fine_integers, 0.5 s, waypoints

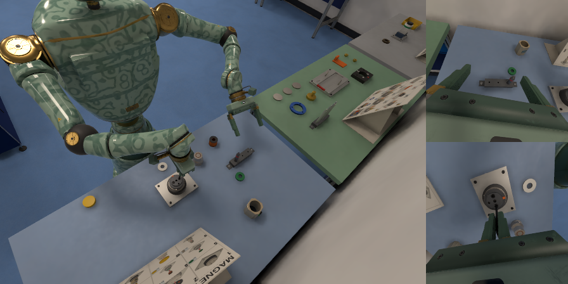R 536 -7 122, 0 0 -100, -100 7 0, 7. L 554 321 160, 82 -12 -57, -15 -99 0, 110. Base. Camera 846 -204 855, -38 42 -82, 63 77 10
53585,-721,12231,-21440,22934,35,681,55350,32124,15981,27128,-2070,14301,10971,0,0,0

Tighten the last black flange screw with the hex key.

53563,-745,12231,-23516,20784,0,5945,55350,32105,16001,27132,-2074,14305,10971,-3,-8,-2
